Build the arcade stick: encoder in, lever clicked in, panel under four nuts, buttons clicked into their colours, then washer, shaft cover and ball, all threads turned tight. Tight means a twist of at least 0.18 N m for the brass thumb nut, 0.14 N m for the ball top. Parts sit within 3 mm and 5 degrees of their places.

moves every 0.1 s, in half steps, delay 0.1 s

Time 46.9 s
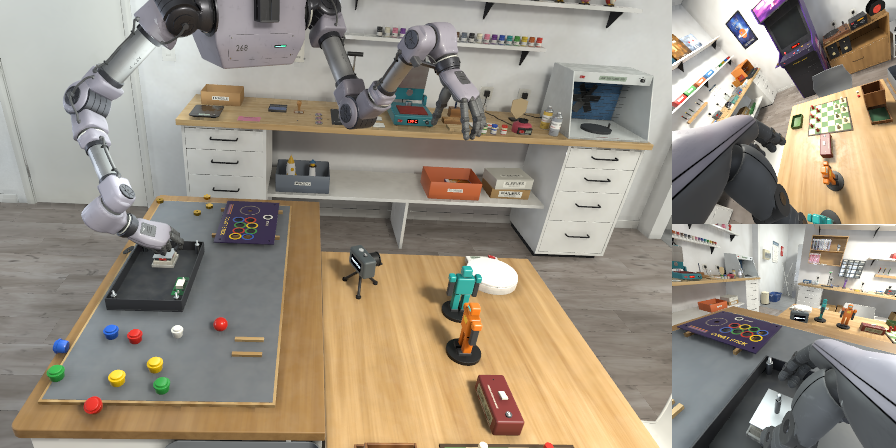C529 R389693548499587549599496510056t515511625i524582625m505582625r489540566l473538559e341600574 L579592545500600500442500581096t515512623i526395624m505394625r484394622l460398603e524601600

R497500503485494499500t500511500i499490500m500489500
R498500506475492498500t500510500i499490500m500489500
R500500506470490496500t500510500i499492500
R497500508466488495500t500505500i499494500m500495500
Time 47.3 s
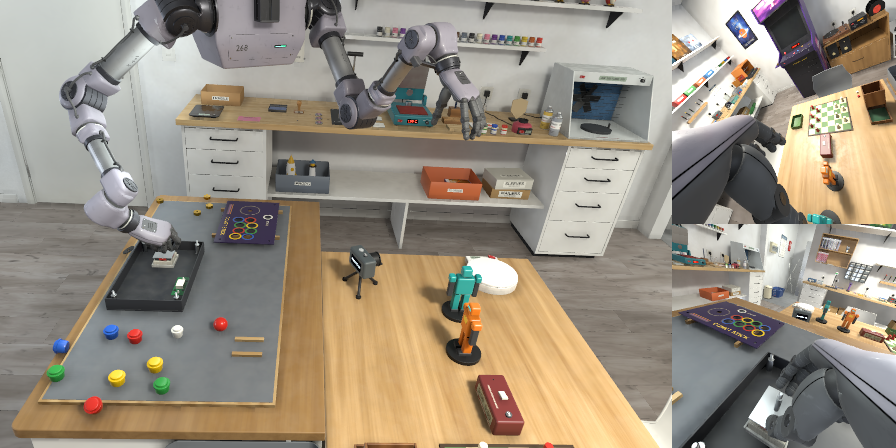C529 R389693548498593536599497515030t515523625i522569626m505568625r489540566l473538559e338597576 L579591545500600500442500581096t515512623i526395624m505394625r484394622l460398603e524601600

R498500506466488495500t500504500i500495500m500496500
R497502508465488497500t500504499i500497499m500497499
R497502508468488495500t501518495i499491497m500492497r500500498l500500499
R498506506474490495500t500502500i500499500m500499500r500500501l500500501
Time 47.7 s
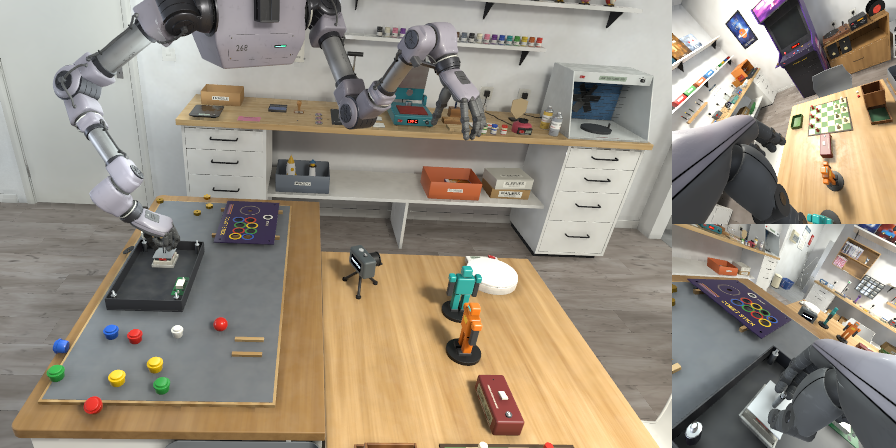C529 R388693549499599512597498525018t515530624i522563625m505563625r489540566l473538559e332591582 L579592545500600500442500581096t515512623i526395624m505394625r484394622l460398603e524601600

R499514502482492498500t500506498i500497499m500497499r500500499l500500499
R501522503t499492502i500504501m500503501r500500501l500500501
R502526501496500499500
R498526499m500503501
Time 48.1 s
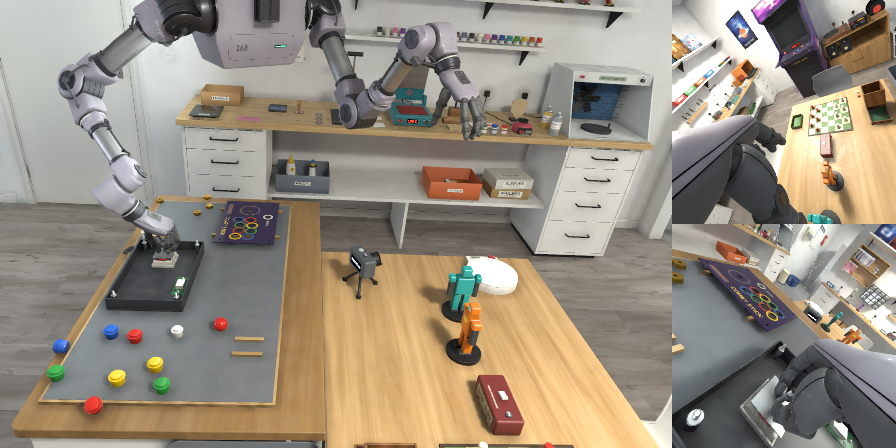C529 R388697549501600500596499529011t516534623i522560624m505561624r489540566l473538560e333592587 L579591545500600500442500581096t515512623i526395624m505394625r484394622l460398603e524601600

R498530499i500504502
Rt499493502i500504502m500502502
Rt500499501i500503501m500500501l500500499
Rt500506499i500499500m500497499r500500497l500500497
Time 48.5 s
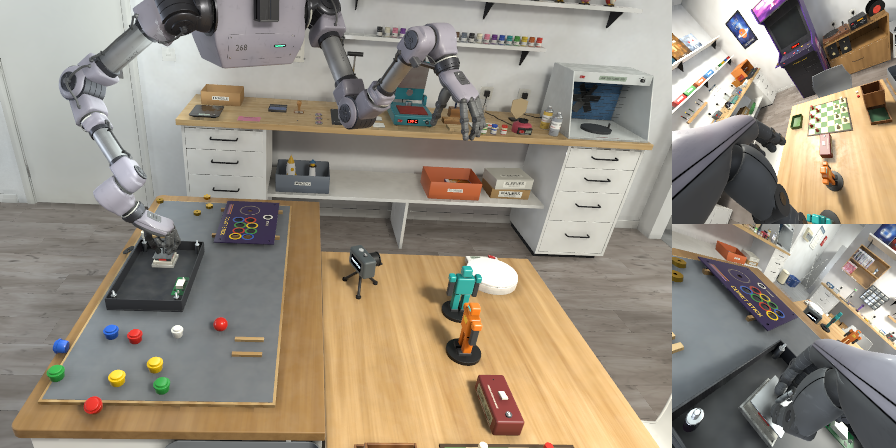C529 R388697549501600501596499530011t516535623i522560624m505562624r489540566l473538560e334593587 L579592544500600500442500581096t515512623i526395624m505394625r484394622l460398603e524601600

Rt501510497i500497499m500495498
Rr500500497l500500497
R499516502r500500497
R499502502t501510498r500500497l500500498
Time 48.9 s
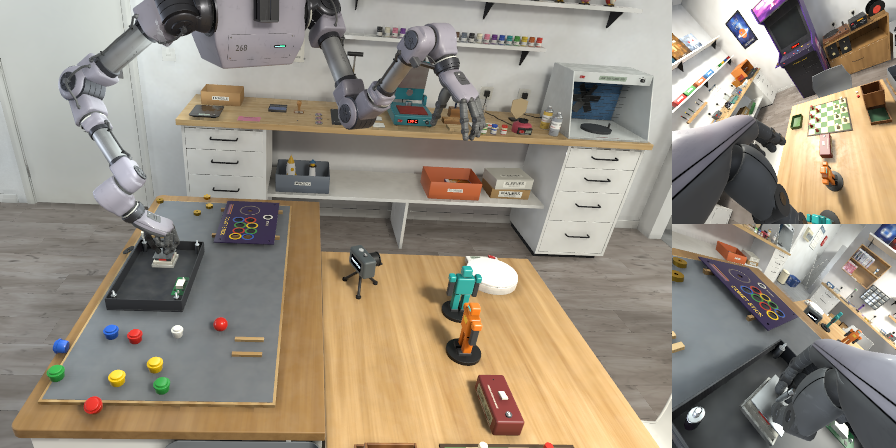C529 R388697549501600501596499530004t516539621i522560623m505557622r489540562l473538556e333593587 L579592545500600500442500581096t515512623i526395624m505394625r484394622l460398603e524601600

R496474499r500500497l500500498
R500448500t500503499i500498500r500501497l500500498
R503446499t499499501i500500501m500501502l500501498
R502464501t499494502i500502501m500503502
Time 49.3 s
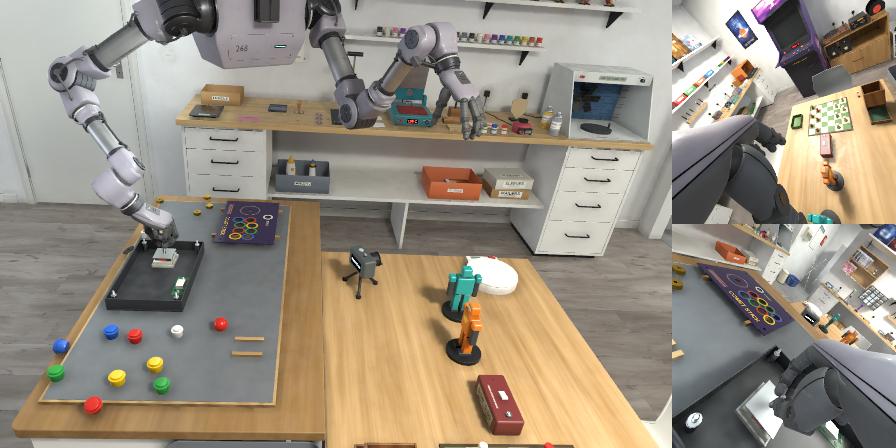C529 R388689549500600500596500529001t516542621i521558624m505557623r488541558l473538553e327584582 L579591545500600500442500581096t515512623i526395624m505394625r484394622l460398603e524601599

R501482503t499488503i500505501m500506502r500499508l500499505
Ri500504501l500499505
Rl500499505
hold
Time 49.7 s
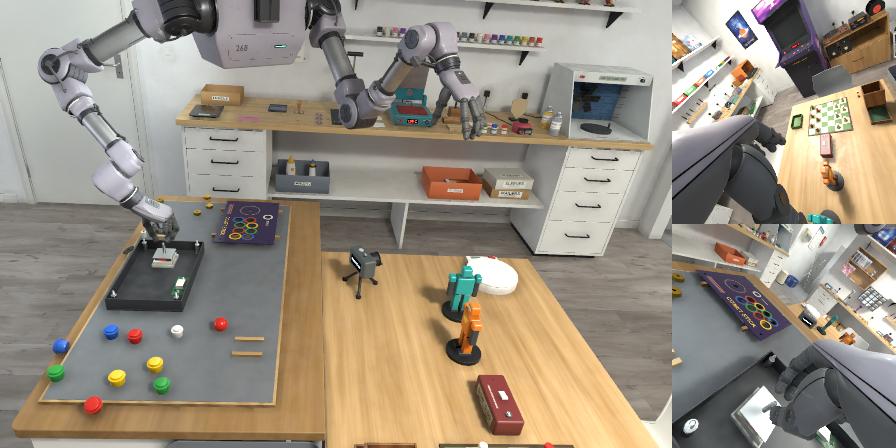C529 R388686549500600500596500529016t515531624i522563625m505563625r489540565l473537558e326581580 L579591545500600500442500581096t515512623i526395624m505394625r484394622l460398603e524601600

hold
hold
hold
R498502499
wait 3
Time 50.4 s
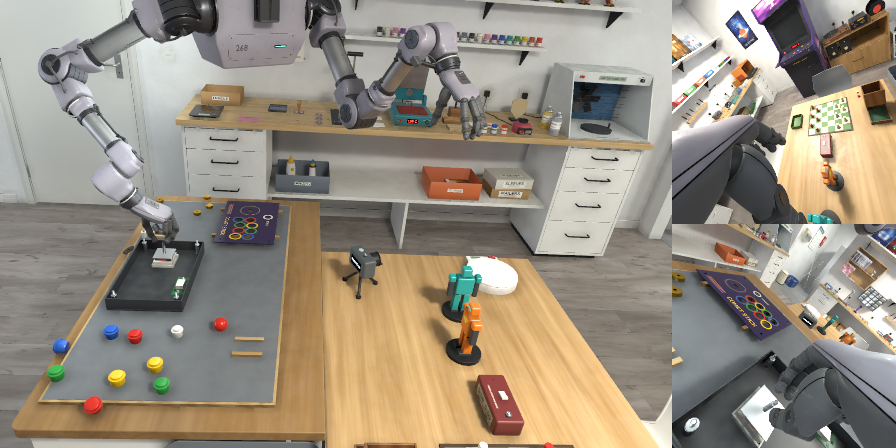C529 R388687549501600500596500529018t515530624i522563625m505563625r489540566l473537559e326581580 L579591545500600500442500581096t515512623i526395624m505394625r484394622l460398603e524601600

Rt500499501i500503501
Rt500490502i501513503m500494496
Rt500476502i503527502m500482477
Rt500465499i503534499m500483462
Rt500469496i502527496m500491461
Rm500497477
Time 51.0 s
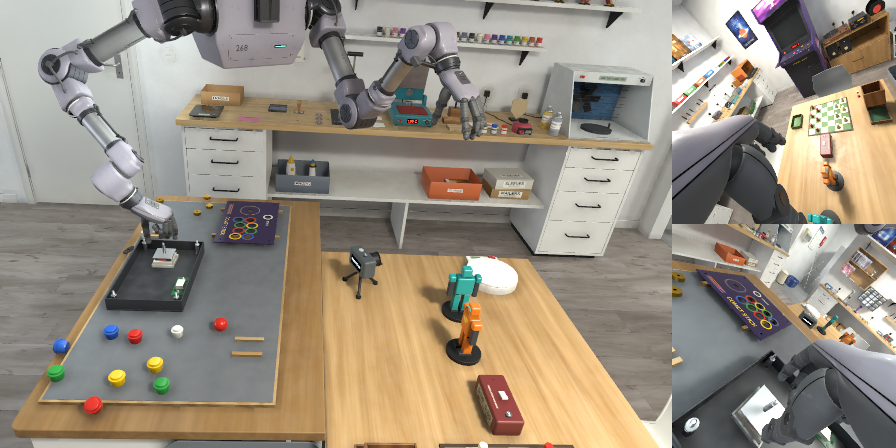C529 R388687549501600500596500529046t515507627i524591628m505545600r489540566l473537559e326581580 L579591545500600500442500581096t515512623i526395624m505394625r484394622l460398603e524601600

Rt500492498
Rm500500495
hold
hold
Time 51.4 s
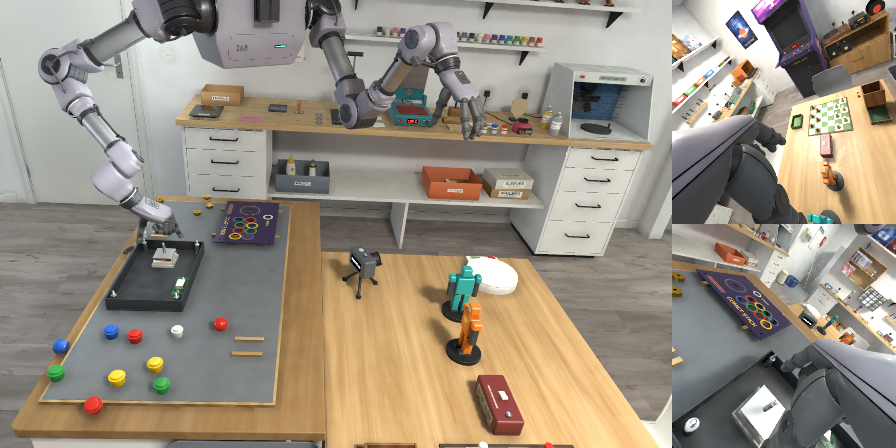C529 R388687549501600500596500529069t515488623i525601626m505543575r489540566l473537559e326581580 L579591545500600500442500581096t515512623i526395624m505394625r484394622l460398603e524601600

hold
R504496501499496502500t500503501i500499500
R509492505499490502500t500504501i500498500
R517486512498484499500t500504501
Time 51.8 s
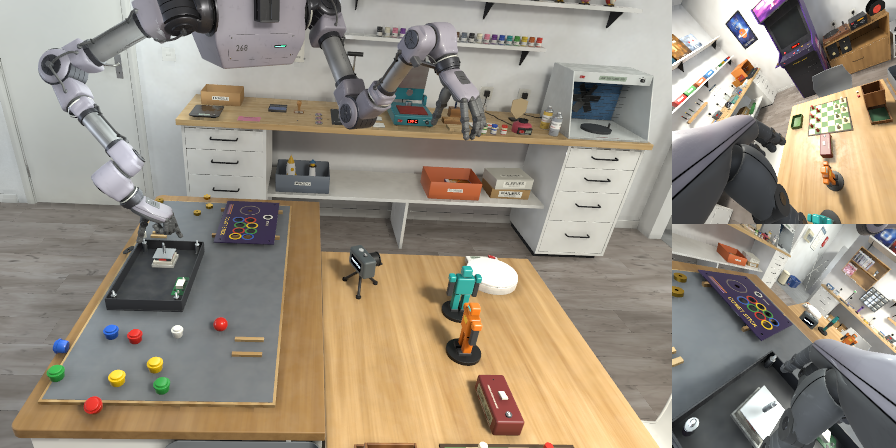C529 R388686549500600500595500531066t515489624i525598627m505544574r489540566l473537559e326581580 L579592545500600500442500581096t515512623i526395624m505394625r484394622l460398603e524601600

R520482515497480501500i500504499
R516484514497482501500t500513503i500496501m500500499r500500499l500501499
R512488508500488500500t500501500i501506498m500499500r500501500l500501500
R505494504500494500500i500503498r500500501
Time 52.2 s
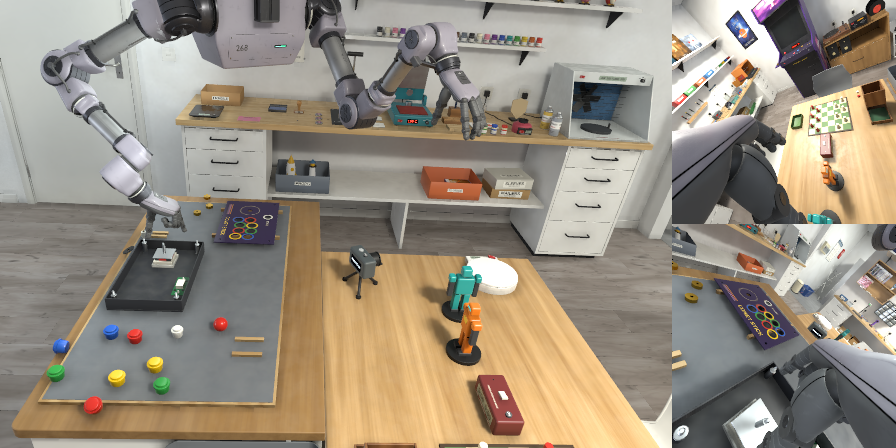C529 R392683552500600498590501543056t515498626i525594628m505544574r489540566l473538559e326582582 L579591545500600500442500581096t515512623i526395624m505394625r484394622l460398603e524601600

Rt501512501i500491501m500500499r500500499l500500499
Rt501533501i498471501m500500497r500500497l500500497
R500500500t500496499i501510497m500501500r500499500l500500501
Ri502520496r500500501
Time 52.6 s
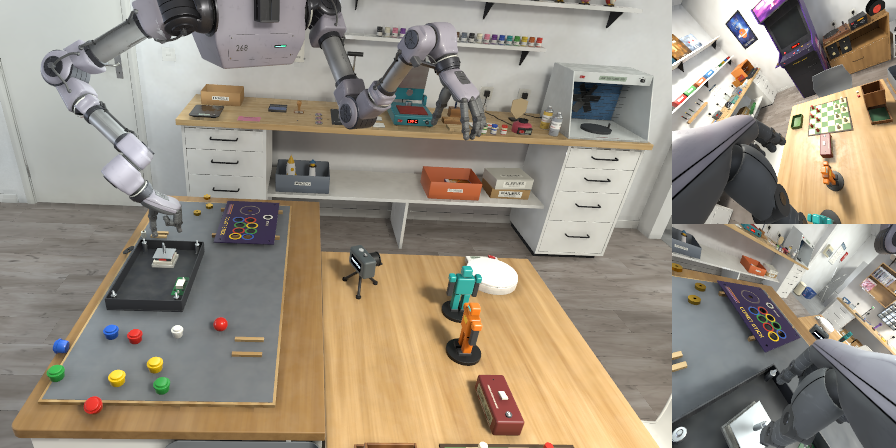C529 R392682552500600498589501545030t515515627i523576629m505543572r489540564l473538557e326582582 L579592545500600500442500581096t515512623i526395624m505394625r484394622l460398603e524601600

Rt500501497i500501496m500500502
Rt500511498i499490497
R501500503t500507499i500494497
Rt500495500i501507499
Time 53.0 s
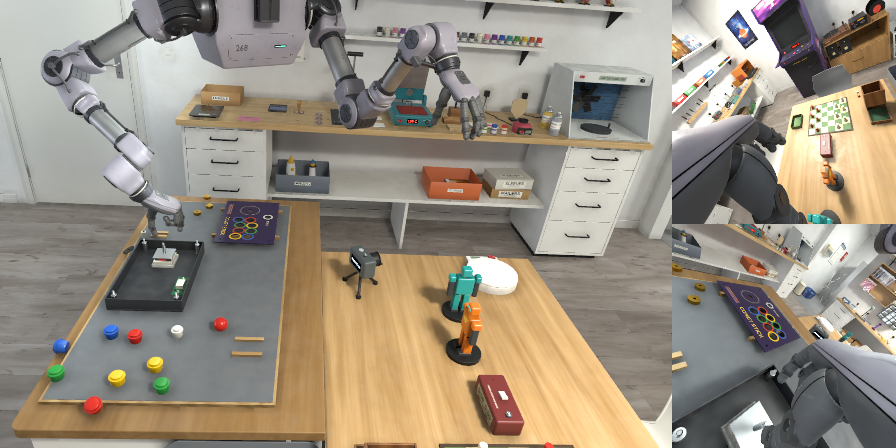C529 R392682552500600498589501545035t515512624i523580626m505543574r489540566l473538560e326582582 L579592545500600500442500581096t515512623i526395624m505394625r484394622l460398603e524601600

Rt500490500i501510500
Rt500489500i501511500
Rt500489500i501511500
Rt500492500i501508500
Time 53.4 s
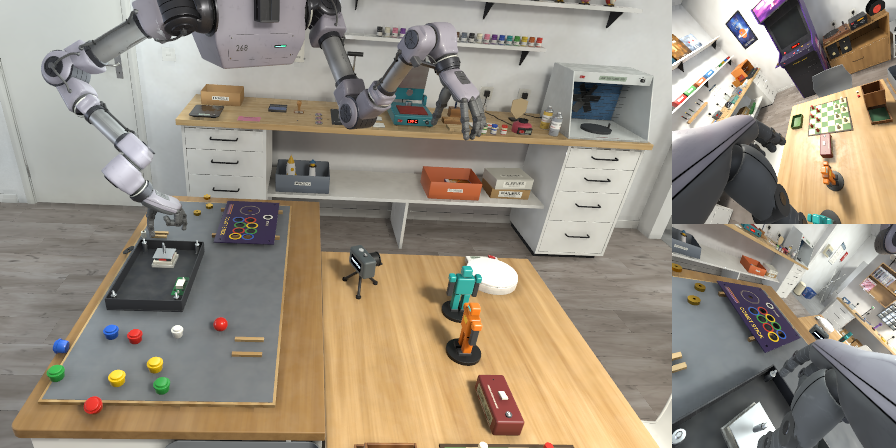C529 R392682553500600498589501545056t515498625i525595626m505543574r489540566l473538560e327582582 L579592545500600500442500581096t515512623i526395624m505394625r484394622l460398603e524601600

hold
Rt500498500
B499501503
B496504512
R500500500 B490508525
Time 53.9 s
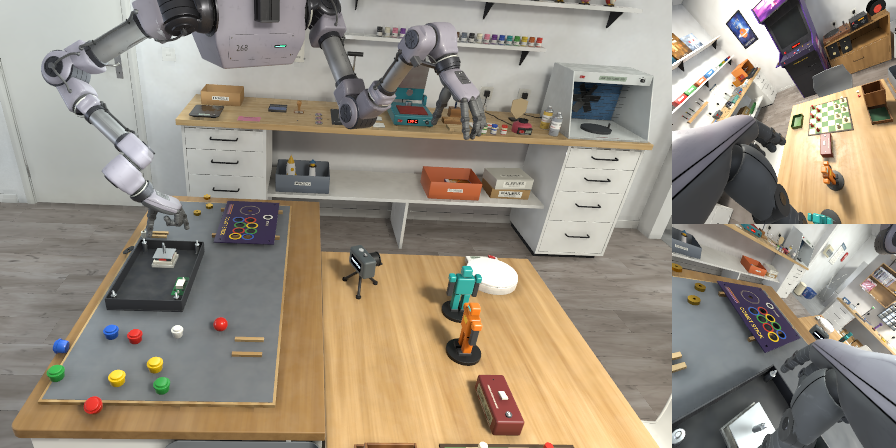C529 R393682553500600498589501545063t515493624i525599626m505543574r489540566l473538560e327582582 L580592546500600500441500581096t515512623i526395624m505394625r484394622l460398603e524601600

B484511538
B479514549
B476517558
B473519566
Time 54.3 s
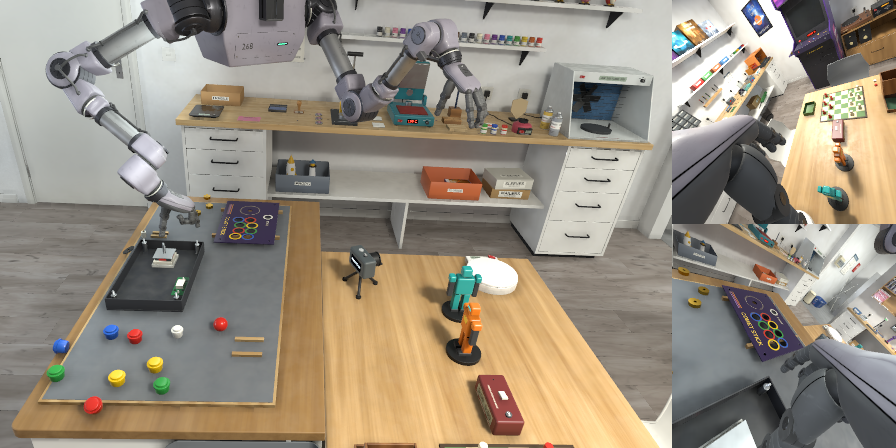C529 R402682556500600498583501556063t515493625i525599626m505543574r489540566l473538560e332582578 L588592573500600500431500573096t515512623i526395624m505394625r484394622l460398603e526601616

B470520572
B468521576
R499500502 B468521577
B469520573
